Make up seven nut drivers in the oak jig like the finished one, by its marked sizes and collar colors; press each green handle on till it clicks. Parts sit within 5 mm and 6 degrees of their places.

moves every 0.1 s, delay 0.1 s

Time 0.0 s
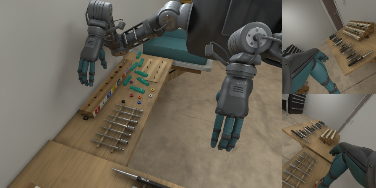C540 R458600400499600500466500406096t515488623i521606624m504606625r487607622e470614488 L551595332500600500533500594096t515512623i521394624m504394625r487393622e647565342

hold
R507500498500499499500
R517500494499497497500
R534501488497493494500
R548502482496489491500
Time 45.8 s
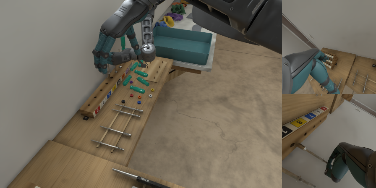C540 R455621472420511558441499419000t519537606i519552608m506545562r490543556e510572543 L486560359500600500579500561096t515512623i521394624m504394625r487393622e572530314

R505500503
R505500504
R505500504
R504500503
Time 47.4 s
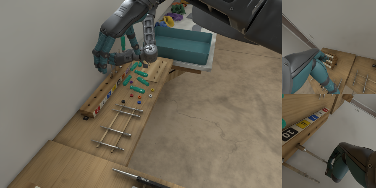C540 R457623473420511558441499419000t517538606i519553608m506545562r490543556e511572544 L486560359500600500579500561096t515512623i521394624m504394625r487393622e572530314

hold
hold
hold
R501498500
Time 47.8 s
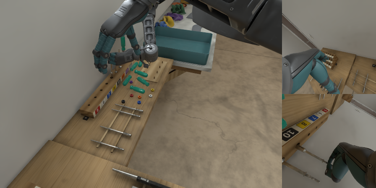C540 R458623473420511558441499419000t518537606i519553608m506545562r490543556e511572544 L486560359500600500579500561096t515512623i521394624m504394625r487393622e572530314

R501495500
R500494500t500505498
R499494500
R500496500
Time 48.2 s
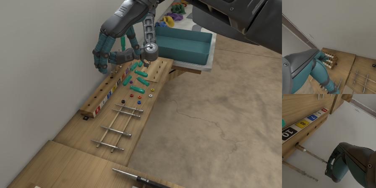C540 R458621473420511558441499419000t518537606i519553608m506545562r490543556e511571544 L486560359500600500579500561096t515512623i521394624m504394625r487393622e572530314

hold
hold
hold
hold
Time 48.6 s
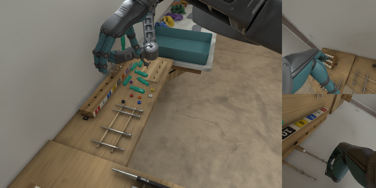C540 R458620473420511558441499419000t517537606i519553608m506545562r490543556e510571545 L486560359500600500579500561096t515512623i521394624m504394625r487393622e572530314

R499501499
R499502498
R499502497
R499502497
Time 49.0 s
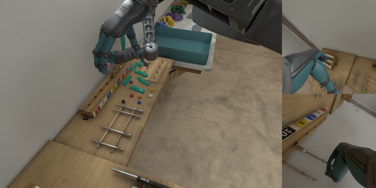C540 R458621473420511559441499419000t517537606i519553608m506545562r490543556e511572544 L486560359500600500579500561096t515512623i521394624m504394625r487393622e572530314

R499502497
R499502497
R499502498
hold
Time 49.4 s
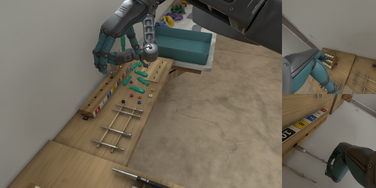C540 R457622472420511558441499419000t517537606i519553608m506545562r490543556e511573543 L486560359500600500579500561096t515512623i521394624m504394625r487393622e572530314

hold
hold
hold
R499501499
R499502499
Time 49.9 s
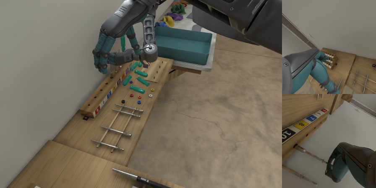C540 R457622472420511558441499419000t517537606i519553608m506545562r490543556e511573543 L486560359500600500579500561096t515512623i521394624m504394625r487393622e572530314

R499504499
R499505500
R499506500
R499505500
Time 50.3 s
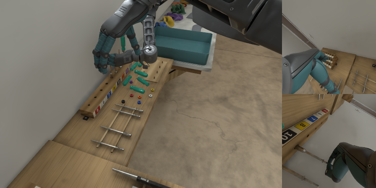C540 R457624471420511559441499419000t517537606i519553608m506545562r490543556e512575543 L486560359500600500579500561096t515512623i521394624m504394625r487393622e572530314

R498505501
R496505501
R496505502
R497505501
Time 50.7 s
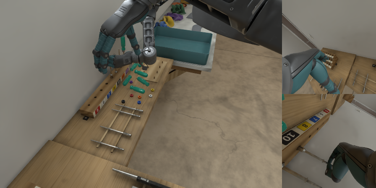C540 R455626472420511558441499419000t517537606i519553608m506545562r490543556e512576543 L486560359500600500579500561096t515512623i521394624m504394625r487393622e572530314

R498505501
R498506500
R499506500
R499506500
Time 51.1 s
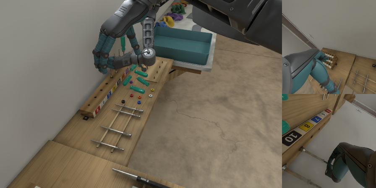C540 R455628472420511558441499419000t517537606i519553608m506545562r490543556e513577542 L486560359500600500579500561096t515512623i521394624m504394625r487393622e572530314

R500505501
R500504501
R500503500
hold
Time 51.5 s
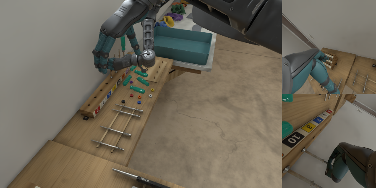C540 R455630472420511558441499419000t517537606i519553608m506545562r490543556e513577542 L486560359500600500579500561096t515512623i521394624m504394625r487393622e572530314

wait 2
Rt501503499i501495497
Rt500501500i500499500
Rt500498500i500502500
Rt500496500i500504500
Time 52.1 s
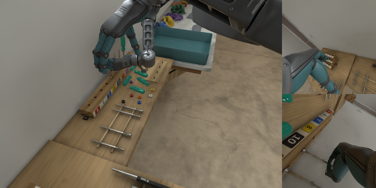C540 R455630472420511558441499419000t517537606i519553609m506545562r490543556e513578542 L486560359500600500579500561096t515512623i521394624m504394625r487393622e572530314

Rt500494500i499509499m500500501r500500501
Rt500496500i499507500m500499506r500498505
Rt500499500m500499508r500499505
Rt501501500i500501500m500499508r500499505
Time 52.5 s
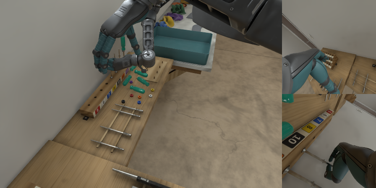C540 R455630472420511558441499419006t517532606i518561608m506544567r490541560e514578542 L486560359500600500579500561096t515512623i521394624m504394625r487393622e572530314

Rm500500506r500499505
Rm500499503
R502499498m500500502r500499503
R510495490m500500502
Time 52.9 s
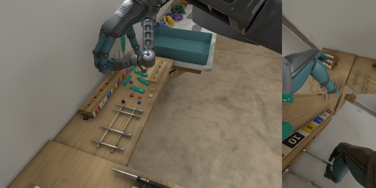C540 R455630472420511558441499419004t518533606i518561608m507543573r490540565e514578542 L486560359500600500579500561096t515512623i521394624m504394625r487393622e572530314

R519493478500500499500r500500501
R525492458498499498500
R524494442496499495500
R519498431494498491500e514545458
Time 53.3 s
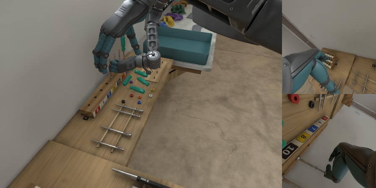C540 R463628457420515558442499419004t518533606i518561608m507543574r490540566e519589535 L486560359500600500579500561096t515512623i521394624m504394625r487393622e572530314

R511503430491497487500e508540454
R503507431488495482500
R498510435485495477500
R494512439483494473500
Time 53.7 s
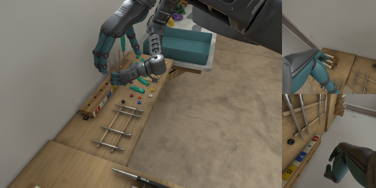C540 R466631430424541550446500416004t518533606i518561608m507543574r490540566e522603516 L486560359500600500579500561096t515512623i521394624m504394625r487393622e572530314

R491514443482493470500
R489516447481492467500
R488518450481492465500
R486521454482493464500
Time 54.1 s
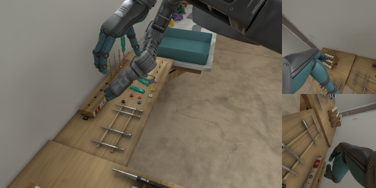C540 R463639407447580528454501411004t518533606i518561608m507543574r490540566e518607503 L486560359500600500579500561096t515512623i521394624m504394625r487393622e572530314

R485525457483493464500
R485530461484493465500
R486532467486494469500
R490529479490496477500
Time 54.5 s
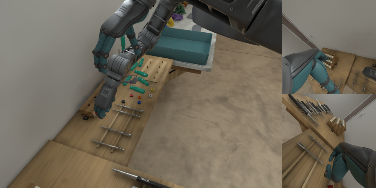C540 R459651389488599506464501407004t518533606i518561608m507543574r490540566e509606492 L486560359500600500579500561096t515512623i521394624m504394625r487393622e572530314

R494523490494498486500
R497515499
hold
R500501501
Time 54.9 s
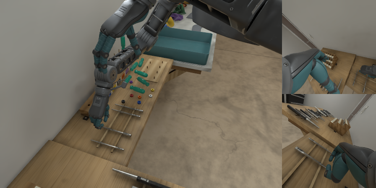C540 R458657387501600500466501406004t518533606i518561608m507543574r490540566e507606489 L486560359500600500579500561096t515512623i521394624m504394625r487393622e572530314

hold
hold
hold
R499504500
R499509500
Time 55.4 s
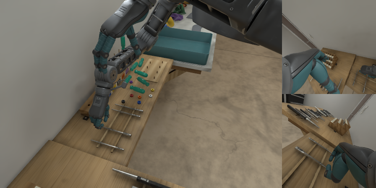C540 R458657387500600500466501406004t518533606i518561608m507543574r490540566e507606489 L486560359500600500579500561096t515512623i521394624m504394625r487393622e572530314

R500514500
R500517500
R500515500
R500511500
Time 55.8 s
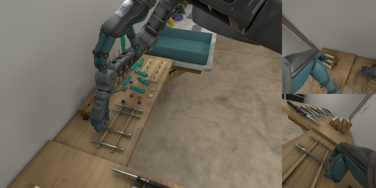C540 R458663387500600501466501406004t518533606i518561608m507543574r490540566e508606488 L486560359500600500579500561096t515512623i521394624m504394625r487393622e572530314

hold
R500502500
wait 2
Rt500504500i501495500
hold
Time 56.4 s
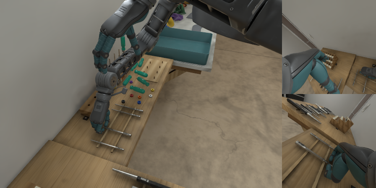C540 R458665387500600501466501406003t518534606i518561608m507543574r490540566e508606488 L486560359500600500579500561096t515512623i521394624m504394625r487393622e572530314

Rt500504500i500495500
Ri500495500
Ri500495500
Rt500501500i501495500
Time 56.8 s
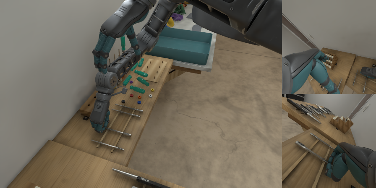C540 R458665387500600500466501406000t518537606i519554608m507543574r490540566e508606488 L486560359500600500579500561096t515512623i521394624m504394625r487393622e572530314

Rt500499499i500499499
Rt500502498i500498497m500500498r500500498
Ri500498497m500500497r500500497
Rt501504498i501496498m500500497
Rm500500497r500500497
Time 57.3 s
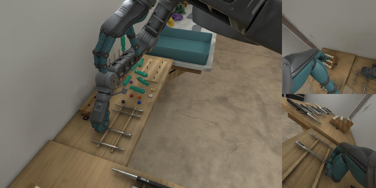C540 R458665387500600501466501406000t518537606i519553607m507543573r490540564e508606488 L486560359500600500579500561096t515512623i521394624m504394625r487393622e572530314

Rt501505498i501495498m500500497r500500497
Rt500506498i501495498m500500497
Rt500506497i501494497m500500497r500500497
Rm500500497
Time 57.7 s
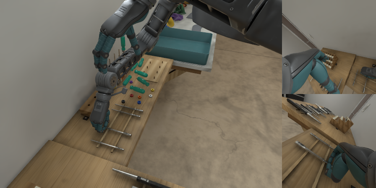C540 R458665387500600501466501406000t518537606i519553608m507544569r490540561e508606488 L486560359500600500579500561096t515512623i521394624m504394625r487393622e572530314

R500500500501500501500m500500497r500501497
R500498500501500503500
R501495499502500506500m500500497r500501498
R503489499504500511500
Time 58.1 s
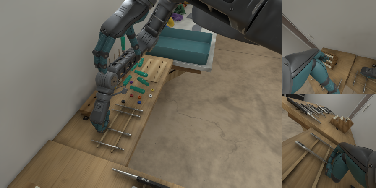C540 R458664387498600501466501406000t518537606i519553608m507544565r490541557e509607488 L486560359500600500579500561096t515512623i521394624m504394625r487393622e572530314

R506482498507500518500
R510475496509500524500m500501499r500501499
R514470495511500529500
R517467493512500532500
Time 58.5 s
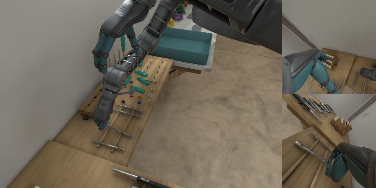C540 R459656386472595511465501406000t518537606i519553608m507544563r490542556e513609488 L486560359500600500579500561096t515512623i521394624m504394625r487393622e572530314

R521468492513500534500
R526471490513500534500
R529474489513500534500
R531477488513500534500e512504480
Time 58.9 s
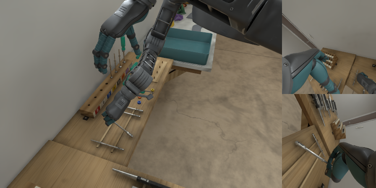C540 R467643383433570526465501406000t518537606i519553608m507545563r490542556e520611482 L486560359500600500579500561096t515512623i521394624m504394625r487393622e572530314

R533480487513500534500e509502478
R532479488511500531500
R529476491510500527500
R520471501507501521500
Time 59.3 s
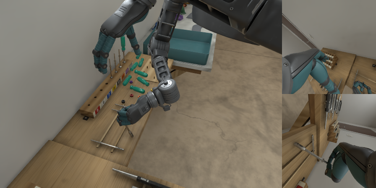C540 R479633379411530534464500407000t518537606i519553608m507545563r490542556e524612474 L486560359500600500579500561096t515512623i521394624m504394625r487393622e572530314

R511468512505502515500
R500471528503503508500
R491477541502504504500
R483486553501505502500
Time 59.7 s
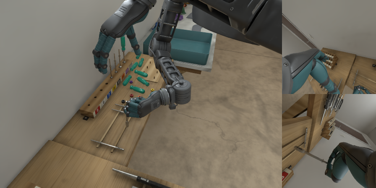C540 R483620385408512538462500407000t518537606i519553608m507545563r490542556e522612481 L486560359500600500579500561096t515512623i521394624m504394625r487393622e572530314

R480493559501506501500
R479498561500507500500e488489549
R479499561500508500500e488486548
R477501561500508500500e489482548
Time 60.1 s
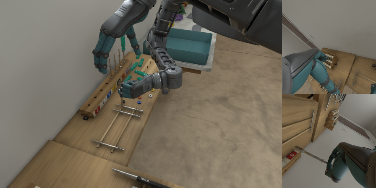C540 R475617409411511545455500411000t518537606i519553608m507545563r490542556e518608501 L486560359500600500579500561096t515512623i521394624m504394625r487393622e572530314

R476502561500508500500e490479548
R475503560500507500500
R473503559500507501500
R472504556500506501500
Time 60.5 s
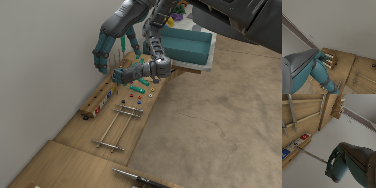C540 R466618434416511553446500416000t518537606i519553608m507545563r490542556e514598520 L486560359500600500579500561096t515512623i521394624m504394625r487393622e572530314

R472504551500505500500
R475504541t502506498r500501500
R478503532500502500500e487474521
R485503521e490482512
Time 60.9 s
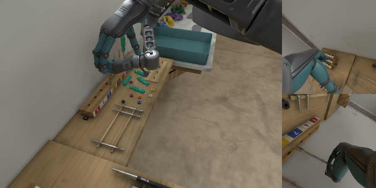C540 R455620453419511558442499419000t518537606i519553608m507545563r490543556e510586532 L486560359500600500579500561096t515512623i521394624m504394625r487393622e572530314

R490501512
hold
hold
R500501500
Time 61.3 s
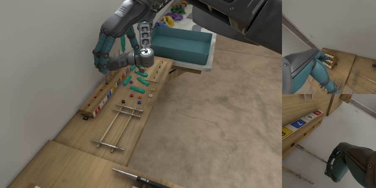C540 R452620457420510558441499419000t518538606i519553608m507545563r490543556e508583534 L486560359500600500579500561096t515512623i521394624m504394625r487393622e572530314

hold
R500500500
R500500500
R500501501
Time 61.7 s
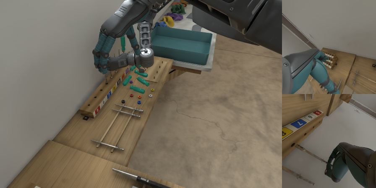C540 R452620457420511559441499419000t518538606i519553608m507545563r490543556e508583534 L486560359500600500579500561096t515512623i521394624m504394625r487393622e572530314

R500502502
R501502502
R501502502
R501502502
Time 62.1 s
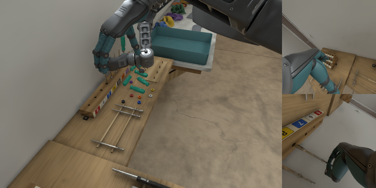C540 R452621458420511559441499419000t518538606i519553608m507545563r490543556e508583534 L486560359500600500579500561096t515512623i521394624m504394625r487393622e572530314

hold
hold
R500500500
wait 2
R500501500
R500503499
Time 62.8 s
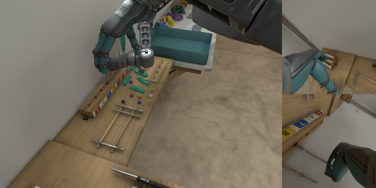C540 R452621458420511559441499419000t518538606i519553608m507545563r490543556e508583534 L486560359500600500579500561096t515512623i521394624m504394625r487393622e572530314

R500505499
R500506499
R500506500
R499506500
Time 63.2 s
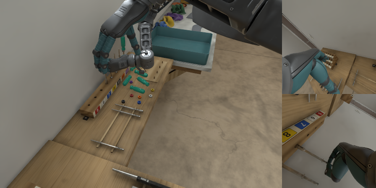C540 R452623458420511559441499419000t518538606i519553608m507545563r490543556e509584534 L486560359500600500579500561096t515512623i521394624m504394625r487393622e572530314

R497505500
R497505500
R497505500
R497506500
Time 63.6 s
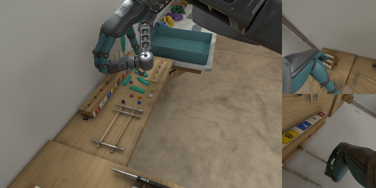C540 R451626458420510559441499419000t518538606i519553608m507545563r490543556e509585533 L486560359500600500579500561096t515512623i521394624m504394625r487393622e572530314

R498506500
R499506500
R500506500
R499506500
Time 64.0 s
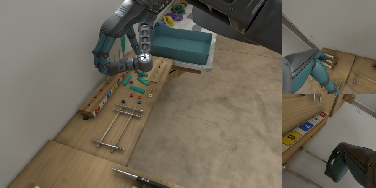C540 R450628458420511559441499419000t518538606i519553608m507545563r490543556e510586533 L486560359500600500579500561096t515512623i521394624m504394625r487393622e572530314

R499505500
R500504500
hold
hold
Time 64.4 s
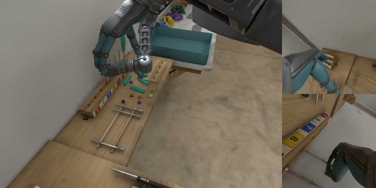C540 R450630458420510558441499419000t518538606i519553608m507545563r490543556e510586532 L486560359500600500579500561096t515512623i521394624m504394625r487393622e572530314

R500500500
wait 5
Rt501503499i501496498
Rt500501500i500499500
Rt500498500i500502500
Rt500496500i499504500
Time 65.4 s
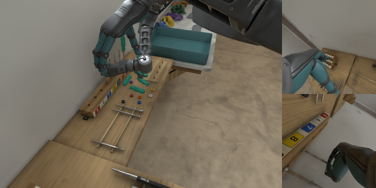C540 R450630458420511558441499419000t518537607i520553609m507545563r490543556e510586532 L486560359500600500579500561096t515512623i521394624m504394625r487393622e572530314

Rt500493501i499509499m500499502r500499502
Rt500496500m500499506r500499505
Rt499499500i499504500m500498507r500499505
Rm500499507r500499505
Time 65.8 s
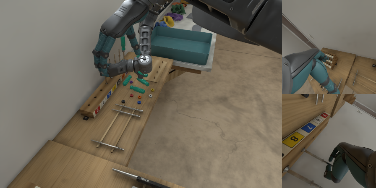C540 R450630458420511558441499419006t518532607i519561608m507543567r490542559e510586532 L486560359500600500579500561096t515512623i521394624m504394625r487393622e572530314

Rm500500506r500499505
Rr500499504
R505498497r500499503
R514495490
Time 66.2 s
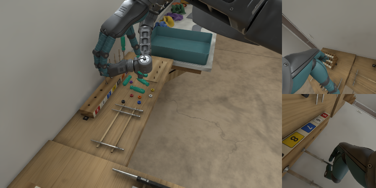C540 R450629458420510559441499419005t517533607i518561608m507543574r490541565e510587532 L486560359500600500579500561096t515512623i521394624m504394625r487393622e572530314

R525492479497499495500
R534490467490497485500
R535493461484495475500
R530499461479493468500
